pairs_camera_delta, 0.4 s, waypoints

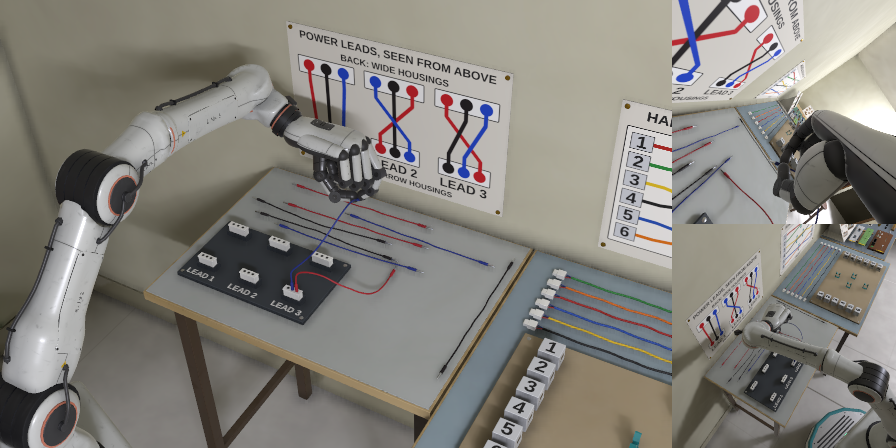R 43 -41 1700, 30 91 28, 90 -17 -41, 0, tips 24 56 155, 27 76 157, 9 64 89, -15 61 80, -31 59 73. Base. Camera 2030, -6 -77 -64

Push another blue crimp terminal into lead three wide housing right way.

position x=-48 y=-21 z=-3 rotation rx=-20.5 ry=-12.8 rz=-8.6 thumb thumb_x=+2 thumb_y=+12 thumb_z=-7 index index_x=+2 index_y=-13 index_z=-7 middle middle_x=+0 middle_y=-1 middle_z=+1 ring ring_x=+0 ring_y=+1 ring_z=+0 little little_x=+1 little_y=+0 little_z=+0 | base forward=+0 left=+0 turn_left=+0.0
